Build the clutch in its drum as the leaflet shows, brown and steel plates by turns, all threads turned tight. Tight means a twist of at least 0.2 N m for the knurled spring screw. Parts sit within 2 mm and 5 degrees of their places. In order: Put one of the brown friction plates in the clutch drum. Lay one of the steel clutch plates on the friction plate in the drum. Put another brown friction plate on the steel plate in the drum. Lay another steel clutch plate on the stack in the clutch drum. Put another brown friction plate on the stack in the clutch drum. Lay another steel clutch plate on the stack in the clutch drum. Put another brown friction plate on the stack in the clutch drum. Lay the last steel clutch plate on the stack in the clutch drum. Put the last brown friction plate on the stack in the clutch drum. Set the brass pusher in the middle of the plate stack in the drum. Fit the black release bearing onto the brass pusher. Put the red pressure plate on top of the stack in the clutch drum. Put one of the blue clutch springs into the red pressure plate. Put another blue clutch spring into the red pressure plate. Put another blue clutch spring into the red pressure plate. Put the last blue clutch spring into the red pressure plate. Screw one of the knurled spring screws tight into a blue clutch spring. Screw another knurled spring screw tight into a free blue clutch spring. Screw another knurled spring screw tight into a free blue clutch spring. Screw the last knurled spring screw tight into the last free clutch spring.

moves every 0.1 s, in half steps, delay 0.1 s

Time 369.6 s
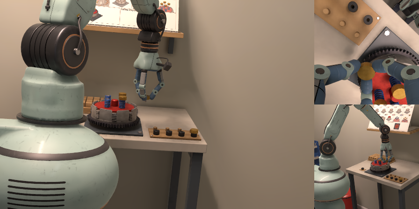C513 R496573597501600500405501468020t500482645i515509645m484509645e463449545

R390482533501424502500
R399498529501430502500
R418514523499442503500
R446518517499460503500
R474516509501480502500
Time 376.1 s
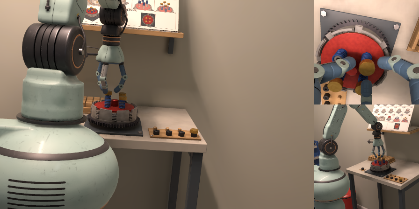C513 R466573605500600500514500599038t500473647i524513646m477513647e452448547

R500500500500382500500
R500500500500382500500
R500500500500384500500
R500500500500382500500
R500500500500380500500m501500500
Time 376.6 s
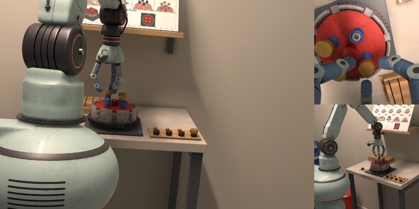C513 R466573605500600500418500558038t500473647i524513646m477513647e452448547

R500500500500382500500t500504499i495498499m506497498
R500502500499382498500t500502500i498499500m502499500
R500506500499384498500t500504499i495497498m505497498
R500510500500382500500t500500501i501500501m499501501
R500514500500382500500
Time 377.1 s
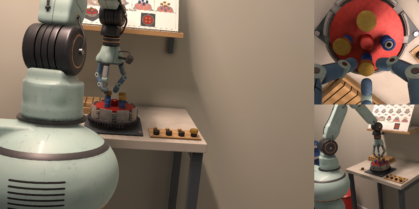C513 R466573605501600500407501464032t500476646i521512646m480511646e452449547

R500514500500390500500t500504501i497498501m503498501
R500508500500432500500t500508500i491495500
Rt500506500i495497500m505497500
Rt500503500i495497500m505497500
R500500500500504500500t500503499i497498499m502499499
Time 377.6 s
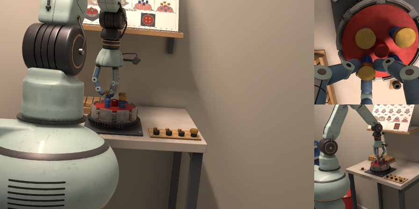C513 R466576605501600500457500410023t500481647i517510647m483510647e452450549

R500500500500512500500t500507497i492495496m507496496
R500502500500526500500t500511495i487493493m511493493
R500502500500564500500t500513494i485492491m514492492
R500500500500598500500i485492492
R500500500500614500500m513492493
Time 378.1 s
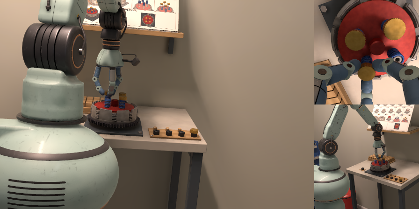C513 R466576605501600500428500431020t500482647i516509647m485509646e452450549

R500500500500618500500
R499500498500616500500
R499500498500618500500
R500500500500618500500
R500500500500620500500
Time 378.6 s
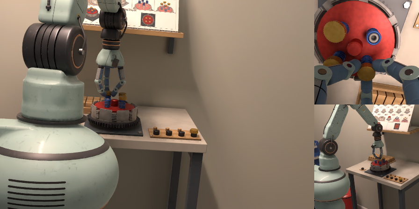C513 R466576605500600500402501521020t500482647i515509647m484509646e452450549

R500500500502618499500
R500500500502618499500
R499500498500616500500
R500500500500618500500
R500500500500618500500
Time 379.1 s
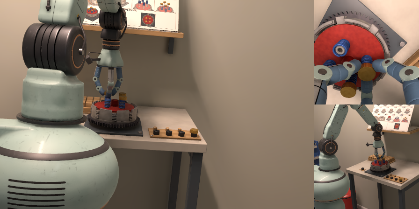C513 R466576605501600500486501599020t500482647i515509647m484509646e452450549

R500500500502620499500
R500500500502618499500
R500500500501618502500
R500500500501618502500
R500500500500618500500
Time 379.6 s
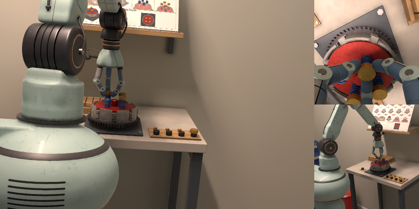C513 R466576605500600500576500565020t500482647i515509647m484509646e452450549

R499500498499618498500
R499500498500618500500
R500500500502618499500
R500500500502620499500
R499500498500620500500
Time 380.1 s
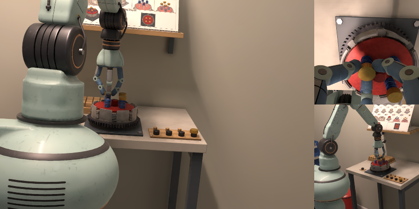C513 R466576606500600500588500452020t500482647i516509647m485509646e452450549

R499500498500620500500m512491493
R500500500500620500500
R499500498500612500500
R499500498500568500500
R500500500500526500500
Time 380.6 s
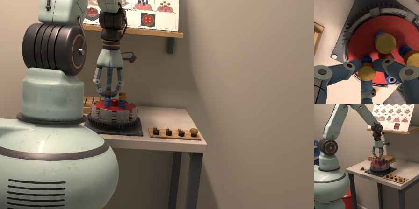C513 R466576605500600500502500400020t500482647i516509647m485509646e452450549

hold
hold
R499494498500492500500t500506498i492496497m506495497
R499488498500478500500t500501500i500499500m501500500
R500484500500440500500t500498500i502501500m498501500
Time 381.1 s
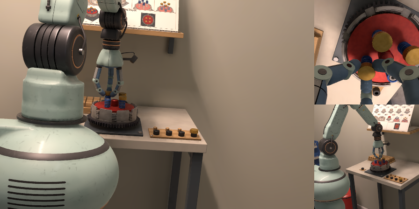C513 R466576605500600500499500400020t500482647i516509647m484509646e452450549

R500482500500402500500t500497499i504502499m497503499
R500490500500384500500t500492499i507504499m493505499
R500498500498380501500m494504500
R500500500498382501500
R500500500500382500500t500499500i501501500
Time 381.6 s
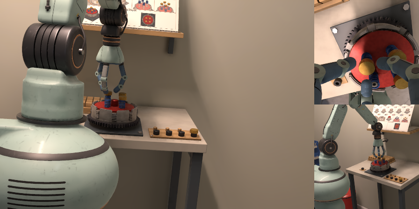C513 R466573605500600500582500443037t500473647i523513646m477513646e452449547

R500500500500382500500
R500500500500382500500
R500500500500382500500
R500500500500380500500
R500502500500382500500
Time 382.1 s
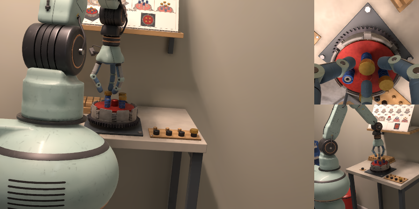C513 R466573605500600500587500548038t500473647i523514647m477514646e452448547

R500500500500382500500
R500500500498380501500
R500500500498380501500
R500500500500382500500
R500500500500382500500
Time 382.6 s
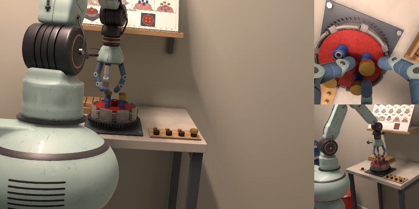C513 R466573605500600500506500600038t500473647i523514647m477514646e452449547

R500500500500382500500
R500500500500382500500
R500500500500380500500
R500500500499380498500
R500500500499382498500t500504499i495497499m504498499
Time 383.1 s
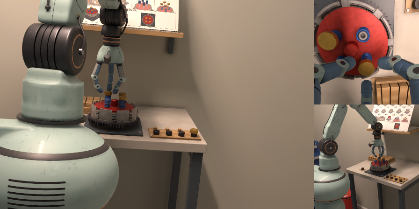C513 R466573605500600500408500539038t500473647i523514647m477514646e452449547

R500502500500382500500t500502500i498499500m502499500
R500506500500382500500t500504499i495497499m504497499
R500510500500382500500t500499500i501500500m499500500
R500512500500382500500t500499501m499500501
R500514500500388500500t500505501i496498501m503498501
